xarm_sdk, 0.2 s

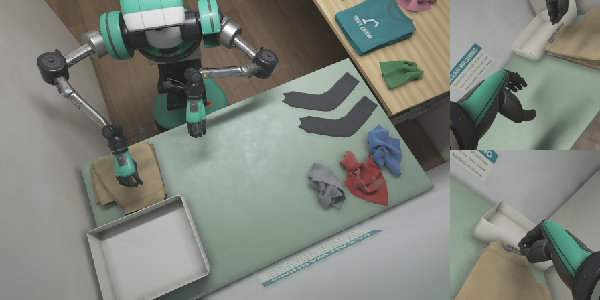R 726 -174 154, 46 8 -88, 87 16 47, 0, tips 14 44 122, 22 52 126, 3 50 125, -12 51 122, -28 53 110. L 526 73 155, 15 -2 -99, -98 13 -16, 60, tips 15 -10 124, 21 -84 125, 4 -84 125, -12 -85 121, -28 -87 110. Base. Camera 963 162 1206, -29 2 -96, 15 99 -2
right.set_servo_cartesian([726.2, -173.9, 154.4, 151.8, 0.0, 100.1])
right.set_gripper_position(0)
right.move_thumb(13.9, 43.8, 122.1)
right.move_index(22.1, 51.9, 126.1)
right.move_middle(3.4, 50.1, 125.0)
right.move_ring(-12.3, 51.0, 121.6)
right.move_little(-27.9, 53.1, 109.5)
left.set_servo_cartesian([525.6, 72.7, 154.6, -171.1, -0.1, -97.8])
left.set_gripper_position(529)
left.move_thumb(15.0, -9.7, 124.5)
left.move_index(21.1, -84.3, 125.3)
left.move_middle(3.9, -84.5, 125.2)
left.move_ring(-12.2, -84.9, 121.3)
left.move_little(-28.0, -86.6, 109.5)
base.move(0.0, 0.0, 0.0)

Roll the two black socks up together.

right.set_servo_cartesian([726.1, -173.7, 154.3, 151.8, 0.1, 100.1])
right.move_thumb(13.8, 44.1, 122.3)
right.move_index(21.8, 50.4, 126.2)
right.move_middle(3.4, 50.3, 125.1)
right.move_ring(-12.3, 51.1, 121.6)
right.move_little(-27.9, 53.2, 109.5)
left.set_servo_cartesian([525.6, 73.0, 154.5, -171.1, -0.2, -97.8])
left.set_gripper_position(527)
left.move_thumb(15.1, -9.7, 124.4)
left.move_index(21.1, -84.5, 125.3)
left.move_middle(4.0, -83.8, 125.2)
left.move_ring(-12.2, -85.1, 121.3)
left.move_little(-27.9, -86.6, 109.5)
base.move(-1.0, 12.1, 0.4)
